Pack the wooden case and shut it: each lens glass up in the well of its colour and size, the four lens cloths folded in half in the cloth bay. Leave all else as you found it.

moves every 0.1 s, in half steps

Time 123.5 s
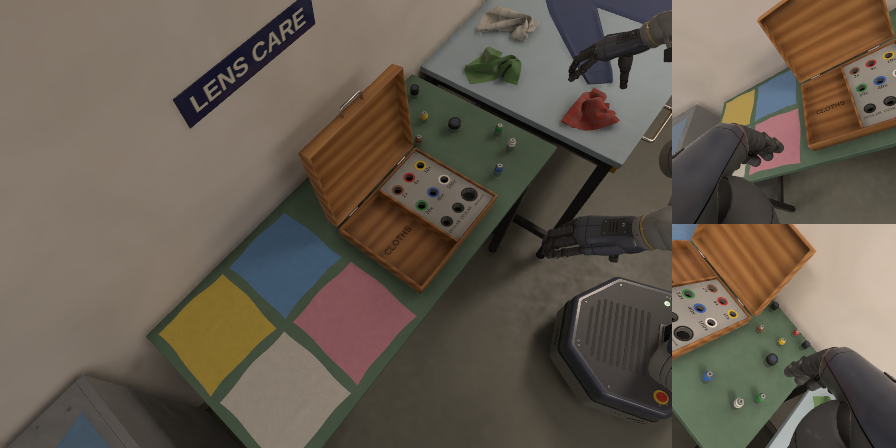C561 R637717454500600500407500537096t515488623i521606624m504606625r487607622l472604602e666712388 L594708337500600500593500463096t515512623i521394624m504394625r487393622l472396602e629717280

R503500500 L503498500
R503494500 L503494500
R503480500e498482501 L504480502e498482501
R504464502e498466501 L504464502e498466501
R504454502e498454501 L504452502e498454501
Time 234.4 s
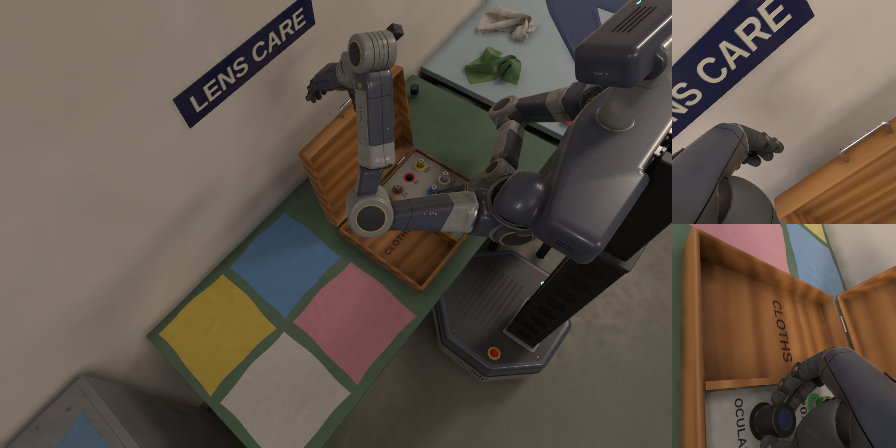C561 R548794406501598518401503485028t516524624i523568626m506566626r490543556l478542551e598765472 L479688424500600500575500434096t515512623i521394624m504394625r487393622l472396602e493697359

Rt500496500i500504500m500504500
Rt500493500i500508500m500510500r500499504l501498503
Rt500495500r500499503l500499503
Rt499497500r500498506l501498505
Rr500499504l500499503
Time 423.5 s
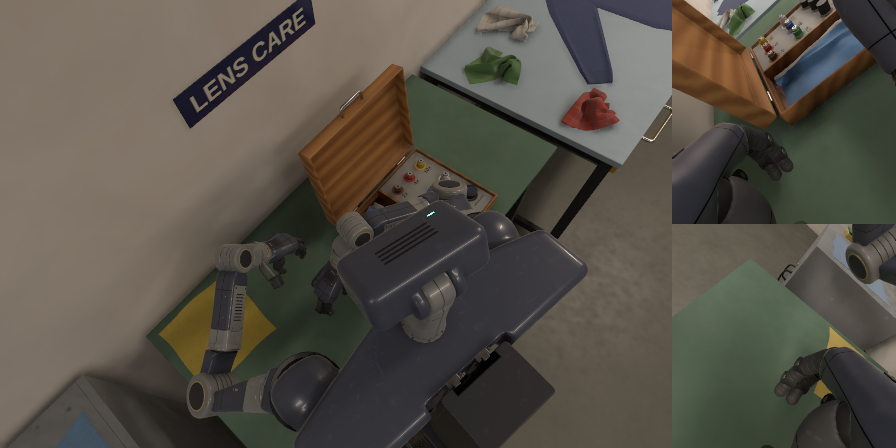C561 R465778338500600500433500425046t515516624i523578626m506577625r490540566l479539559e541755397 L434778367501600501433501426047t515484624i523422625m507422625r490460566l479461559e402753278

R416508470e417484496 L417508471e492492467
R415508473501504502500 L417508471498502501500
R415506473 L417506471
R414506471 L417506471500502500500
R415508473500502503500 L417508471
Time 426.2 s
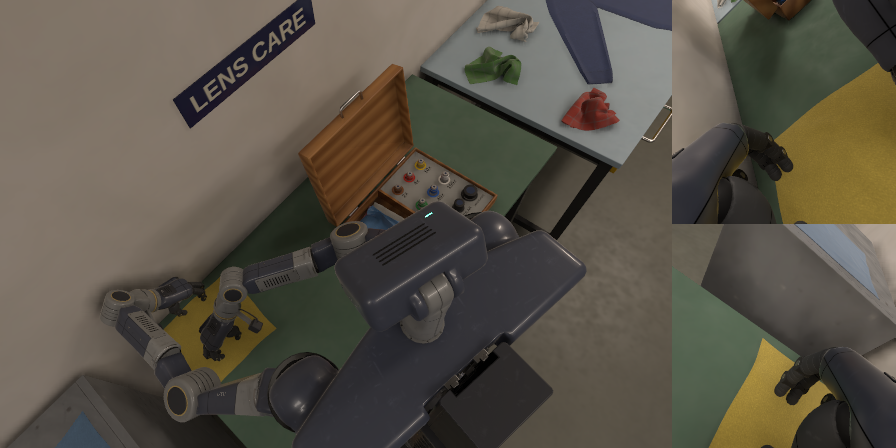C561 R392795316499600499430499429046t515516624i523578626m506577625r490540566l479539559e482741360 L361796346501600501430501428047t515484624i523422625m507422625r490460566l479461559e396741278

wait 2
L503498500
hold
R503500500 L503500500
R503504500 L504504499
R504510499 L504510499
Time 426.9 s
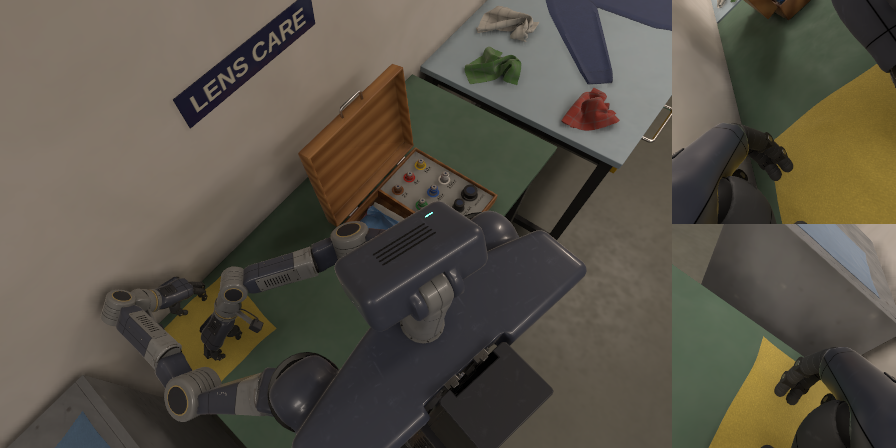C561 R392796316499600499430499429046t515516624i523578626m506577625r490540566l479539559e482741360 L362797346501600501430501428047t515484624i523422625m507422625r490460566l479461559e396742278

R504518499 L503516500500498500500e501498504
R504524499 L503522500500496500500
R503524497 L503522497
R503522497 L504522499501496502500
R503518500 L504518499
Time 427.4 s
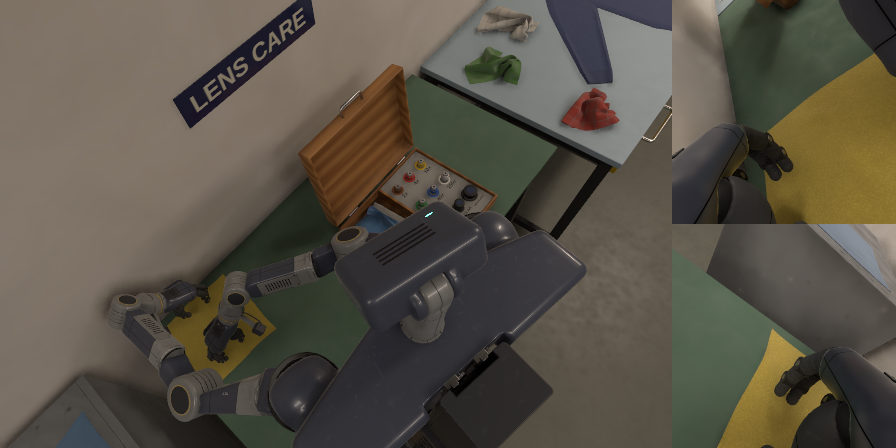C561 R392803316500600499430499429046t515516624i523578626m506577625r490540566l479539559e482743358 L362803346501600501432501426047t515484624i523422625m507422625r490460566l479461559e396743278

R503514500 L503512497498498501500
R503508500 L502508499
R504504499 L503504500
hold
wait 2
R503500500 L504500499
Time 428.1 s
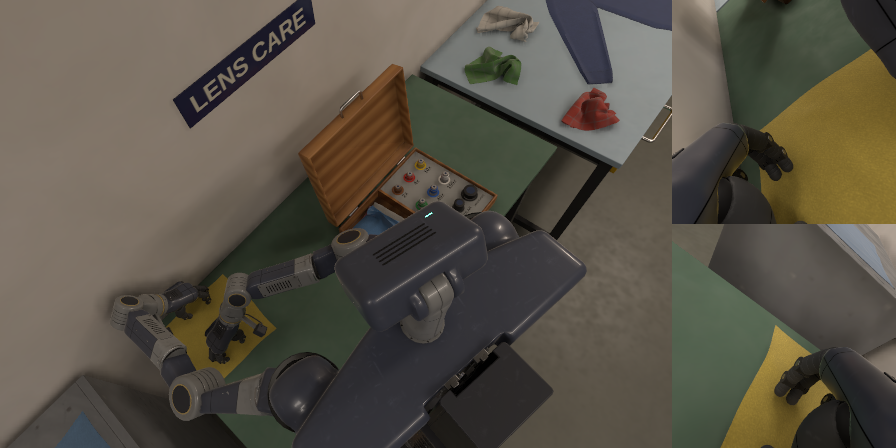C561 R392805316499600499430499429046t515516624i523578626m506577625r490540566l479539559e482744357 L361805346500600500433501426047t515484624i523422625m507422625r490460566l479461559e397744278

L504502499
R504502499 L503502497
R504504499 L503502497
R504504502 L504502499
R504502502 L504502499
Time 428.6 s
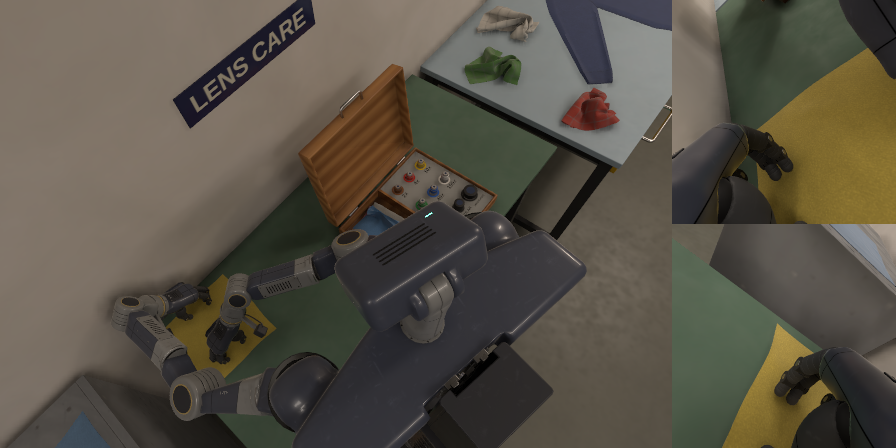C561 R392806316499600499430499429046t515516624i523578626m506577625r490540566l479539559e482744357 L362806346500600500433501426047t515484624i523422625m507422625r490460566l479461559e397745278

R503502500 L503502500502498499500
L503502500
hold
hold
R504502502500502500500t500509500i500491500m500491500 Lt500491500i500508500m500508500
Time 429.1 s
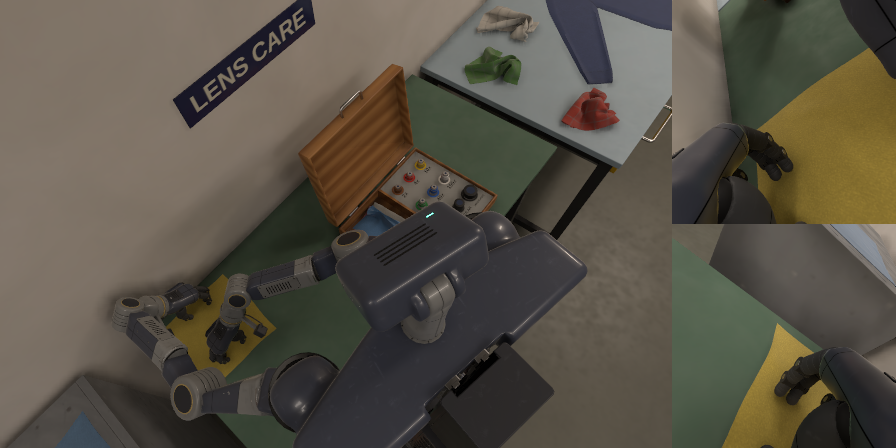C561 R392806316500600499430499429046t515516624i523577626m506577625r490540566l479539559e482744356 L362806346501600501433501425047t515484624i523422625m507422625r490460566l479461559e397745279

Rt500513500i500488500m500488500 Lt500488500i500512500m500512500
R504504499t500513500i500487500m500487500 Lt500488500i500512500m500512500
Rt500501500i500494500m500494500 L504504499t500488500i500505500m500505500
Rt500505499 Lt500495500i500505500m500505500
Rt502516496i499494498m500494497r500500498l500501499 Lt501493499
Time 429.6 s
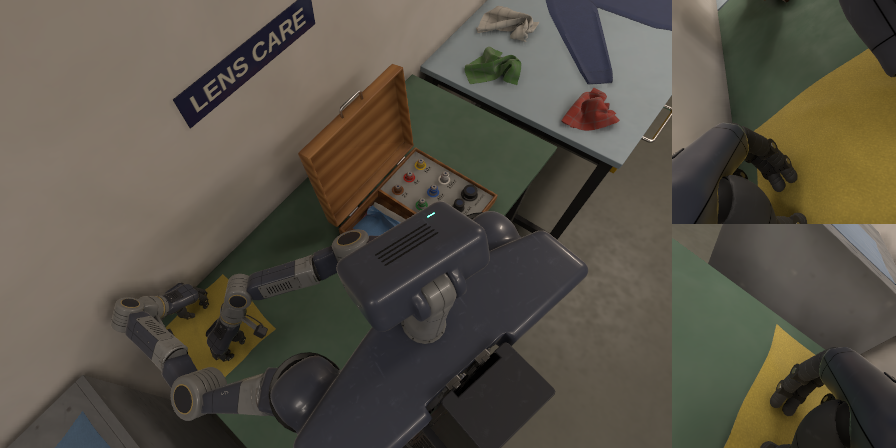C561 R392806316500600500429500429030t514520625i523564626m506565626r490540566l479539559e482744356 L361806345501600501433501425026t514476625i523436625m507436625r490460566l479461559e397745279

Rt503528493i499489497m499489496r500500497l500500498 Li500501500m500501500
Rt504534489i498487495m499487494l500500497 Lt501485497i500504499m499504498r500500499l500499500
Rt502523492i499490497r500500497l501500497 Lt502475493i499509497m499509496r500500497l500499498
Rt501509497m500495499r500500497 L507504502t503469490i498512496m499512495l501500497
Rt498485506i502508503m501510505r500500503l500500503 Lt502480492r500500497l501499497
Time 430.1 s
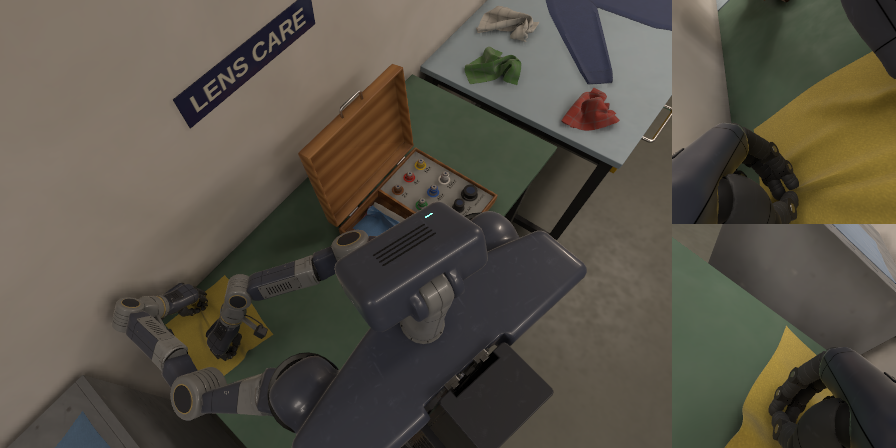C561 R392806316500600499429499429000t517546619i523555623m506552621r491540562l479539556e482745356 L362807346501600501433501425000t516456620i522444623m505445622r490460563l479461557e397745279

Ri501509503r499501504l500500502 Lt501493498i499505499m500504499r500500497l501499498
Ri501510502 Lt500498500i500503500m500500501l500500498
Ri501510502r500500501l500500502 Lt500501501i501501500m501499501r500500497l500500498
R503502500t500495502m500502501 Lt499503501i501501500m501499501l500500498
Rt500495502i501506502 Lt499504502i500500501r500499497l500499498
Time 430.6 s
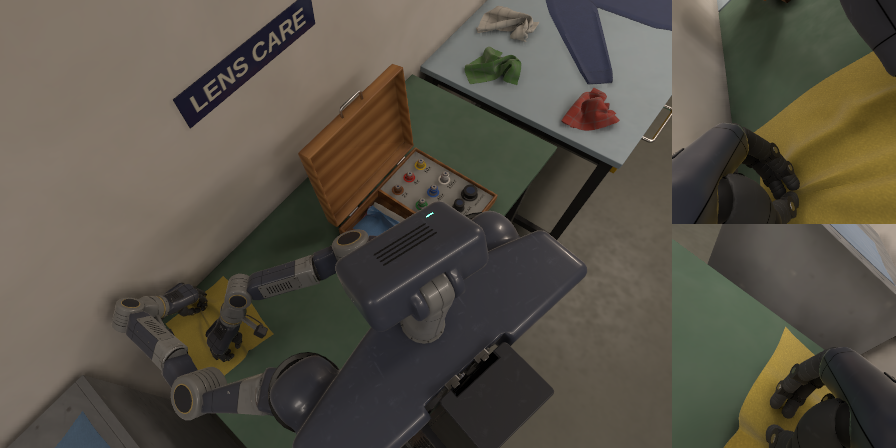C561 R392806316499600499429499429014t515534624i524564625m506562625r490540566l479539560e482744356 L362806346501600501433502425000t516458621i523444624m506445623r490460559l479460553e397745279

Rt500494502 Lt499505502i500499501m500499502r500499499
Rt500494501i501503501 Lt500504502m500499501r500498500l500500501
Rt500494501i501502501 Lt500508501i501493501m500493501r500500507l500502506
Rm500499500 Lt500509502i501492501r500501507
Rt500494501 Lt499510502i501491501m500495501
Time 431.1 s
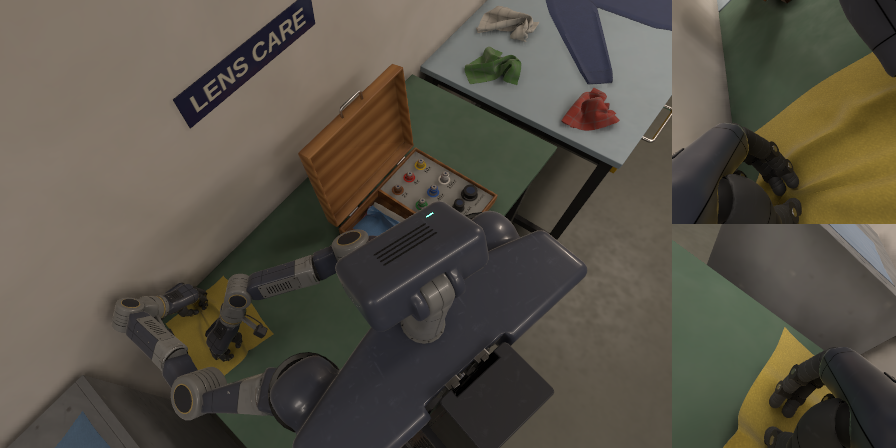C561 R392806316499600499429499429016t515532625i524564626m506562626r490540566l479539560e482744356 L362806346501600501433502425010t516464623i523440625m506439625r490460565l478461558e397745279

Ri500502500 Lt499509502i501493501m500498501r500500502l501500502
Ri500501500 Lt499509502i501495501r500500501
Lt499509502
Rt500496500 Lt499509502
Ri500500499 Li500499501
Li500501501
Ri500499500 Lt499509502
